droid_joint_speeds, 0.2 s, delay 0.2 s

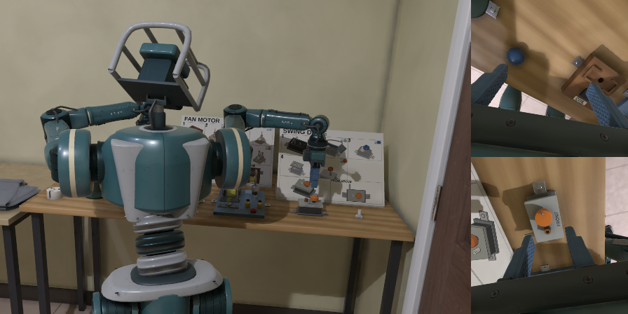R joints 103 12 82 113 -104 -90 -16, 180 -564 942, 0 0 -100, -94 34 0, 43. L joints 99 15 -82 96 -81 99 -98, 411 -1 965, 0 0 -100, 0 -100 0, 110. Torso joints 300. Base. Camera -1050 118 1390, 92 -29 -26, -29 -96 5

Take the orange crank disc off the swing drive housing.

[-0.01, -0.01, 0.01, 0.00, 0.01, 0.00, 0.01, 0.61, 0.00, 0.00, 0.00, 0.00, 0.00, 0.00, 0.00, 0.00, 0.000, 0.000, 0.000, 0.00]
